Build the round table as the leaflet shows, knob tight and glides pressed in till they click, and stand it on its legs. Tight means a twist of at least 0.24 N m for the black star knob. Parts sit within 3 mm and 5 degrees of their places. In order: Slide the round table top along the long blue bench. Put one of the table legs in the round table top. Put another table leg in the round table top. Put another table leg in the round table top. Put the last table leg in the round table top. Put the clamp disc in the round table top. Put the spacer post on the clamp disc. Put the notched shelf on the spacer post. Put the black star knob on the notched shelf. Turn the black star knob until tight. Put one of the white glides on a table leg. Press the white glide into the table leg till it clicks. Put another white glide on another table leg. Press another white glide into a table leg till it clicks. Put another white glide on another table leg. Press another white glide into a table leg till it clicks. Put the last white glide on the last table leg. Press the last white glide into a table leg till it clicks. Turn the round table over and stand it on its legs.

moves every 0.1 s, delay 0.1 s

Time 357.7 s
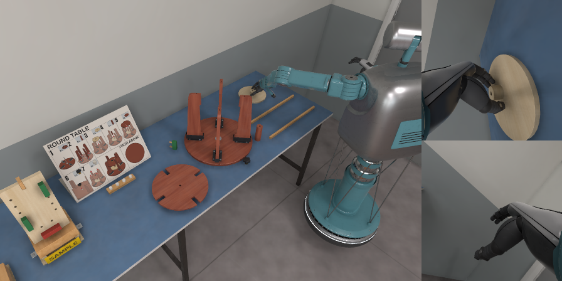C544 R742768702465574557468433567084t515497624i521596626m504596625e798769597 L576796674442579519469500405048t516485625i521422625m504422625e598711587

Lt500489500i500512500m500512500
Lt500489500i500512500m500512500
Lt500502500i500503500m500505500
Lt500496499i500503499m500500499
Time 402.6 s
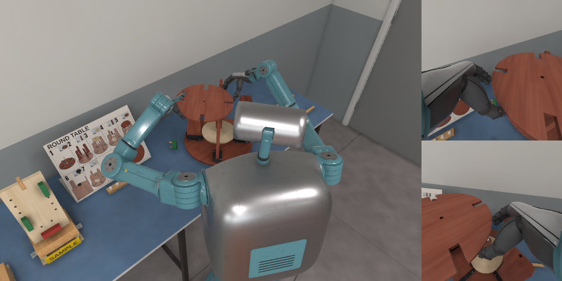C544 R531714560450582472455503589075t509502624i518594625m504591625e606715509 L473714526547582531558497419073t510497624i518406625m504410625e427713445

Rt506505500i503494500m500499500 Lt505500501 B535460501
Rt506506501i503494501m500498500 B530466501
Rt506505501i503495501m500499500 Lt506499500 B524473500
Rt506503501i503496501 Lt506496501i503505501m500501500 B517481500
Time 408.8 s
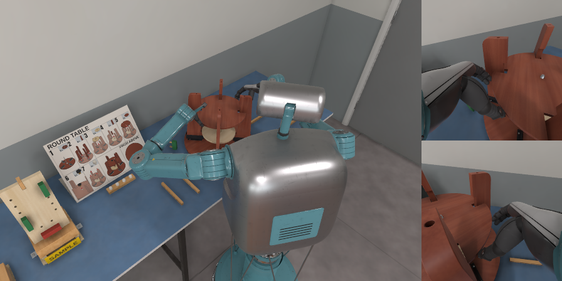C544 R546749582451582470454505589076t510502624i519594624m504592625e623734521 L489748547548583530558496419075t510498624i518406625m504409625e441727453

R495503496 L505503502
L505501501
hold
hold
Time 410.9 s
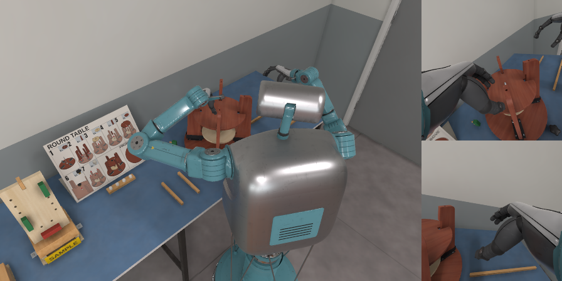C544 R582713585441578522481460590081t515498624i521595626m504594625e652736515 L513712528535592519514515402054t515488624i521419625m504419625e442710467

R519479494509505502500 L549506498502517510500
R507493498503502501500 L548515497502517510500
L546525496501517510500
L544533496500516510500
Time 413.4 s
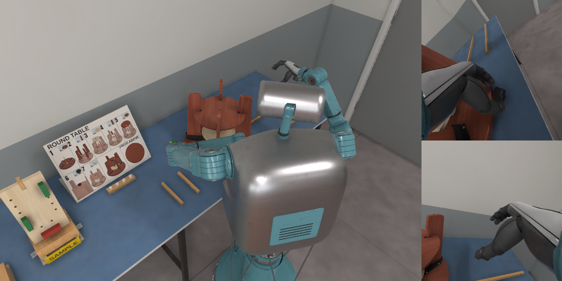C544 R587708584441574531487453587081t515498624i521595626m504594625e655737513 L554793523500600500451500413054t515488624i521419625m504419625e471742480

L500509500
hold
hold
Lt500496500i500503500m500503500
Lt500491500i500508500m500508500
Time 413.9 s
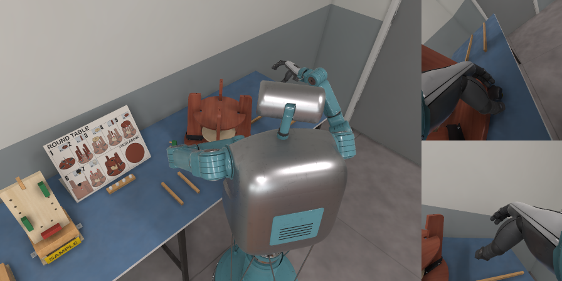C544 R587708584441574531487453587081t515498624i521595626m504594625e655737513 L554795523500600500451500413054t515488624i521419625m504419625e471743480

Lt500488500i500512500m500512500
Lt500489500i500512500m500512500
Lt500490500i500512500m500512500
Lt500491500i500506500m500505500
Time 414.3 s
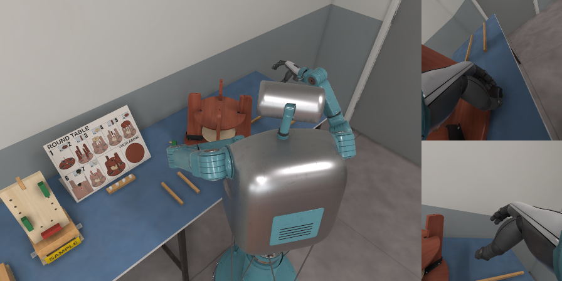C544 R587708584441574531487453587081t515498624i521595626m504594625e655737513 L554795523500600500451500413028t515475624i521432626m504432625e471743480

Lt500501500i500502500m500500499
Lt501494498i500505498m500501498
Lt501488496i499509497m500504498
Lt501487496
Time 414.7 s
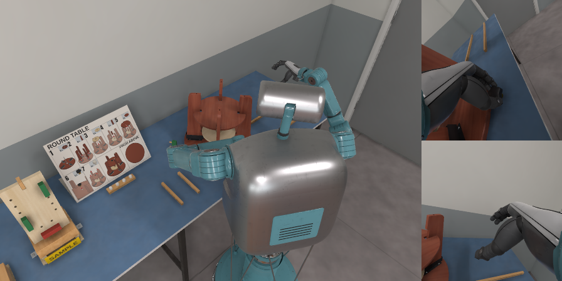C544 R587708584441574531487453587081t515498624i521595626m504594625e655737513 L554795523500600500451500413026t515475624i521434626m504434625e471743480

Lt501490498i500507498
Li500507498
Lm501503499
hold
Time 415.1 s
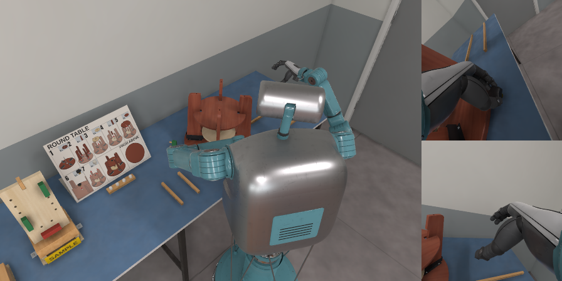C544 R587708584441574531487453587081t515498624i521595626m504594625e655737513 L554795523500600500451500413025t515475624i521434625m504435625e471743480

hold
L500497500
L500492500
L500480500
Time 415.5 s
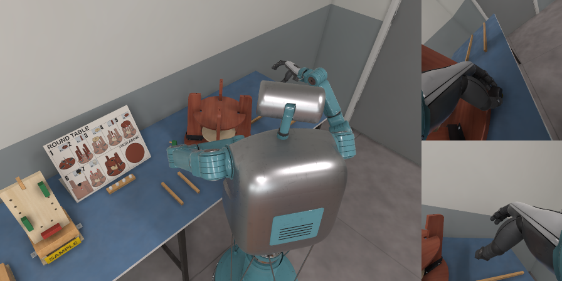C544 R587708584441574531487453587081t515498624i521595626m504594625e655737513 L553794523500600500451500413025t515475624i521434625m504435625e471743480

L500468501
L501457503500498500500e499480514
L501451506500497499500e500477516
L501446508500496498500t501489497e502476517
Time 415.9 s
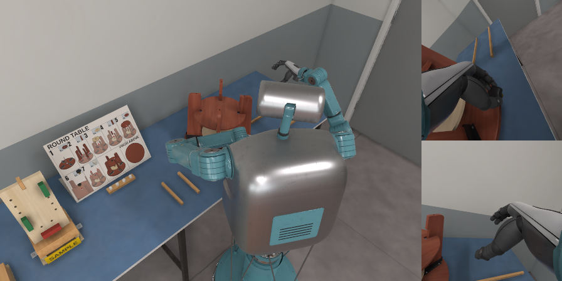C544 R587708584441574531487453587081t515498624i521595626m504594625e655737513 L554780524501600501452501412025t515475624i521435625m504435625e470738483

L501444509500495498500e504475517
L500443509500494498500e505473517
L498443510501494498500i499508498e505471516
L495443511501493499500
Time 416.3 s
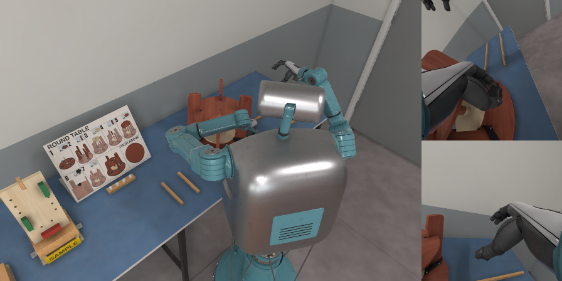C544 R587708584441574531487453587081t515498624i521595626m504594625e655737513 L554753528504600502460503408025t515475624i521434625m504434625e472725492

L493444512500491499500
L488446514500489498500
L484447516500488498500
L478451519500485499500
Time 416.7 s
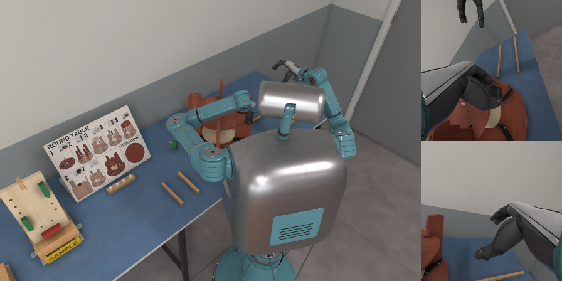C544 R587708584441574531487453587081t515498624i521595626m504594625e655737513 L549730534506600503474504403025t515475624i521434625m504434625e473712496

L474456522499482499500
L472463523499480499500e495467500
L471471524499480499500e494465498
L472482524499480500500e494472497
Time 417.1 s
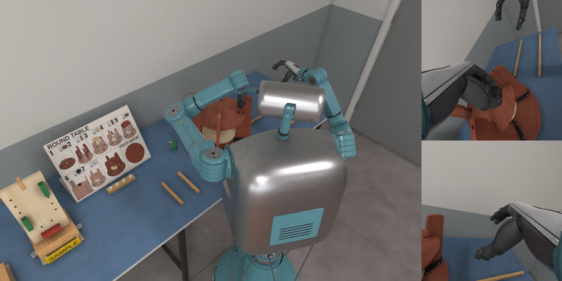C544 R587708584441574531487453587081t515498624i521595626m504594625e655737513 L538714543507600503501503400025t515475624i521434625m504434625e472699496

L474492525499480500500e496477497
L476501527499480501500e500486499
L477508527499480501500e506496503
L480514525499480501500t501487497i500509497e509502505
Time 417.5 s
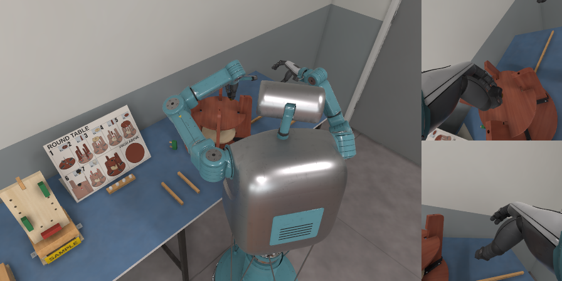C544 R587708584441574531487453587081t515498624i521595626m504594625e655737513 L527714554506600502530500405025t515475624i521434625m504434625e472693496

L481517523499480501500t501486496i500510497e509503505
L484517520499480502500m500504499
L485518516498481503500e513498506
L489523512498483503500t501486497e510497504
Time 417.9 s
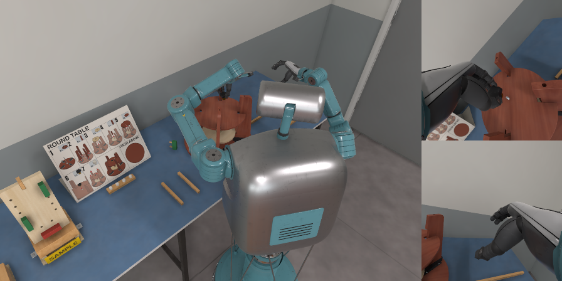C544 R587708584441574531487453587081t515498624i521595626m504594625e655737513 L521720562504600501553499415025t515474624i522435625m504434625e475694498

L491529508499486503500e507504503
L495534504500492502500t501488498i499508498m500503500
L498533501t501491498i499506498m500502499
L500521500m500502499
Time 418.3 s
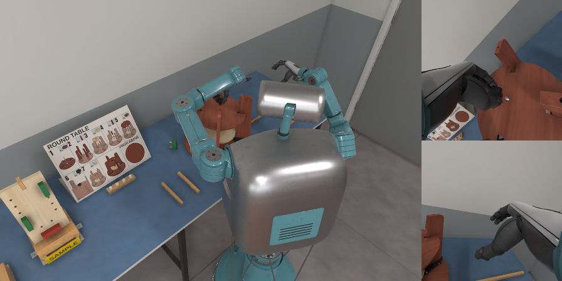C544 R587708584441574531487453587081t515498624i521595626m504594625e655737513 L517734565500600500566500425025t515474624i522434625m504434625e478698499

L500508500i499507498
hold
hold
hold
L500501500499500500500
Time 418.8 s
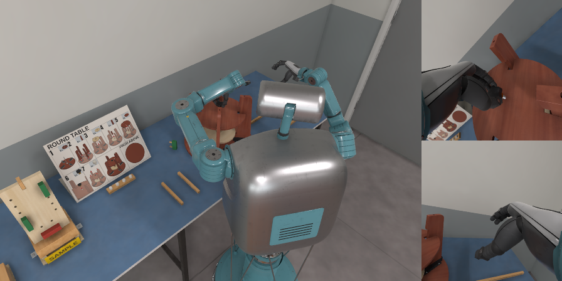C544 R587708584441574531487453587081t515498624i521595626m504594625e655737513 L517736565500600500566500425025t516474624i521434625m504434625e478699499

L500503501498500501500
L501505501497500501500
L501505501
L500505501
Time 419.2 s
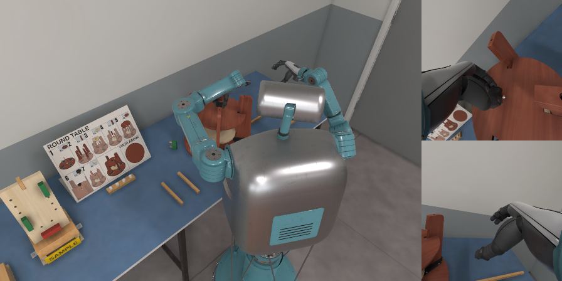C544 R587708584441574531487453587081t515498624i521595626m504594625e655737513 L518738565499600497566498425025t516474624i521434625m504434625e479700500

L500506500
L500506500
L500506500
L500505500
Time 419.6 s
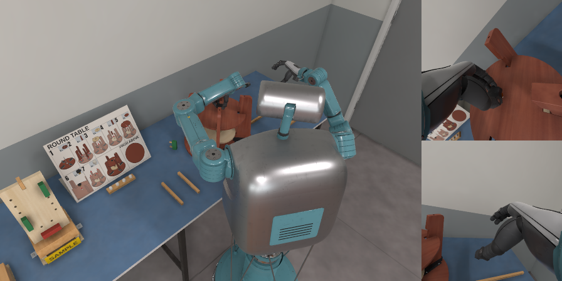C544 R587708584441574531487453587081t515498624i521595626m504594625e655737513 L517740565499600497566498425025t516474624i521434625m504434625e479701500

hold
Lt500489497i500508498
Lt500487497i500509498m500503500
Lt501486496i499510497m500504499
Lt501489497i499507498m500503499
Lt500496499i500502499m500501499
Lt500501500i500499500m500499500
Lt500501500i500499500m500498500
Lt500502500i500498500m500498500
Lt500502500i500497500m500497500
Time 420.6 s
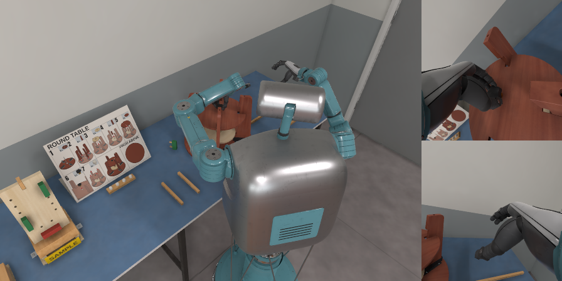C544 R587708584441574531487453587081t515498624i521595626m504594625e655737513 L517741565499600497566498425029t515476624i521432625m503432625e479701500

Lt500506500i500493500m500493500
Lt500506500i500492500m500492500
hold
Lm501497500
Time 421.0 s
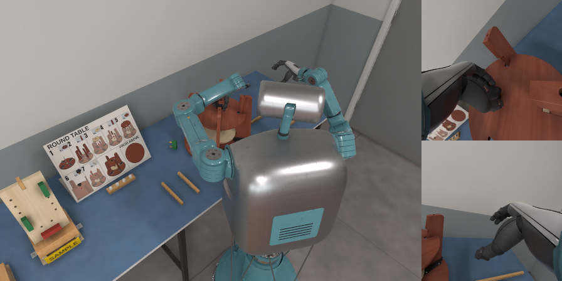C544 R587708584441574531487453587081t515498624i521595626m504594625e655737513 L518741565499600497566498425041t515482624i521425625m503425625e479701500

L499499501
L497498503502500500500
L494497504503500499500
L494498503
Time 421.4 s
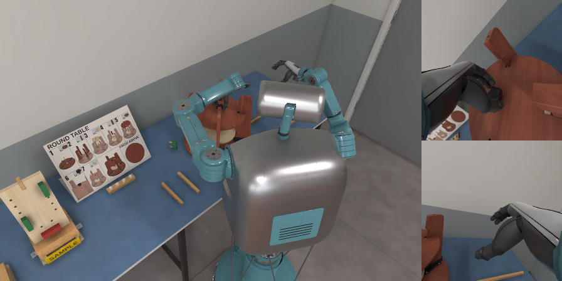C544 R587708584441574531487453587081t515498624i521595626m504594625e655737513 L516740566500600499566500425044t515483624i521424625m504423625e478701499

L494500501
L490500499
L483500498t499498500
L479500502
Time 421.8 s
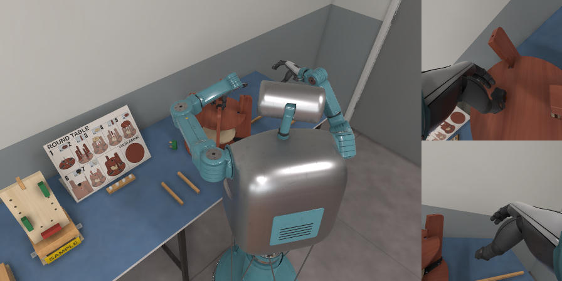C544 R587708584441574531487453587081t515498624i521595626m504594625e655737513 L514740566500600500566500425048t516487624i521424625m504423625e476702499

L480501508t499494500
L487501515t500493500e500496500
L495500519t502492500
L504499518
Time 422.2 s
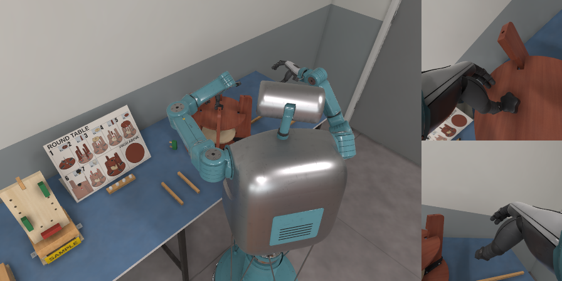C544 R587708584441574531486453587081t515498624i521595626m504594625e655737513 L507740571500600500566500425045t511484624i521424625m504423625e474701498

L510500516
L517501510t505499501
L520501503
L519501494t505504501
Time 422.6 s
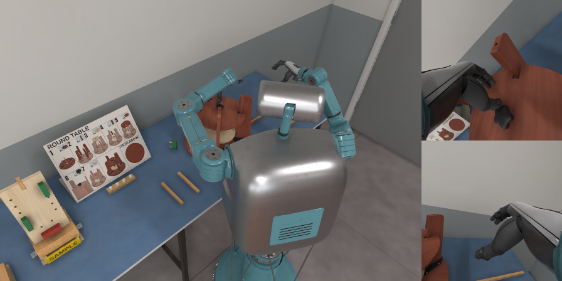C544 R587708584441575531487453587081t515498624i521595626m504594625e655737513 L512740575500600500566500425037t515476624i521424625m504423625e481700501

L516501487t503507501
L509502482t500509500
L501502480t497510500
L492501482t495509500
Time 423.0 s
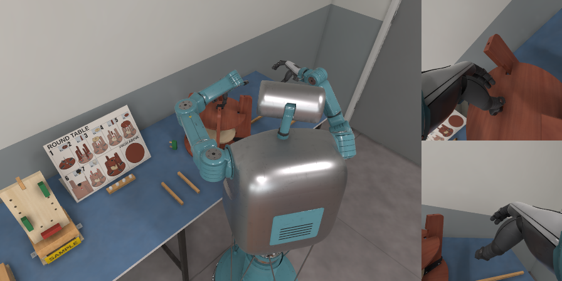C544 R587708584441574531487453587081t515498624i521595626m504594625e655737513 L516740571500600500566500425041t522479624i521424625m504423625e481701501

L485501486t492506500
L480501494t491502500e483498492
L479501502t492497500
L483501510t494494500
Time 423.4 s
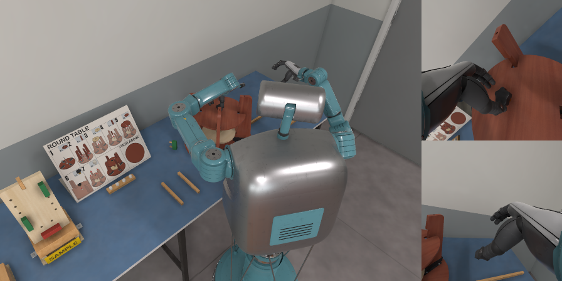C544 R587708584441574531487453587081t515498624i521595626m504594625e655737513 L511741566500600500566500425053t515491625i521424625m504423625e474702498

L489501515t498492500
L498500518t501492499
L506500518t503492499
L513500514t505494500
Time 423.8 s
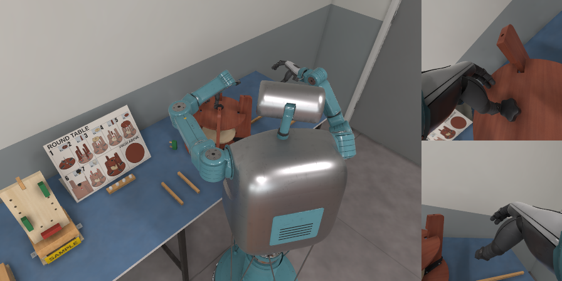C544 R587708584441575531486453587081t515498624i521595626m504594625e655737513 L507741573500600500566500425044t509483623i521424625m504423625e477701499

L519501507t506497500
L521501499t507501501
L519501491t506504501
L513502484t504508502
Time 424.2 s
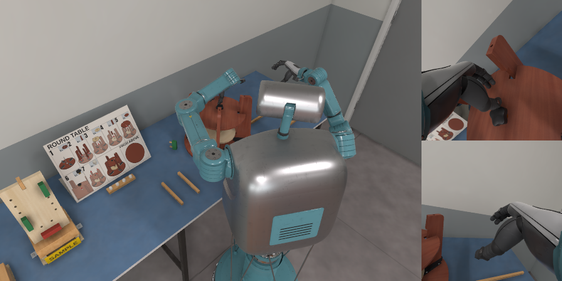C544 R587708584441575531487453587081t515498624i521595626m504594625e655737513 L513740575500600500566500425036t516475623i521424625m504423625e481701501

L506502480t501510501
L497502480t497510501
L489501483t494509501e481499492
L482501489t492505500
